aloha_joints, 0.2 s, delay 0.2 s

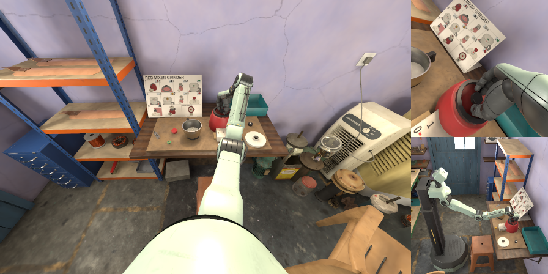R joints 15 61 59 23 -90 -34, 849 -112 152, 1 0 -100, 91 42 1, 35, tips 18 29 148, 31 83 150, 8 83 149, -14 50 70. Torso joints 464. Base. Head 0 46. Camera 110 -1 665, 70 0 -72, 0 -100 0
[0.266, 1.072, 1.038, 0.399, -1.575, -0.590, 0.31, 0.018, 0.029, 0.148, 0.031, 0.083, 0.150, 0.008, 0.083, 0.149, -0.014, 0.050, 0.070, 0.464, 0.000, 0.000, 0.000, -0.001, 0.803]

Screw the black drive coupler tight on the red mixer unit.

[0.300, 1.213, 0.725, 0.575, -1.586, -0.969, 0.23, 0.019, 0.033, 0.148, 0.031, 0.077, 0.150, 0.008, 0.078, 0.150, -0.014, 0.049, 0.080, 0.463, 0.000, 0.000, 0.000, -0.004, 0.803]
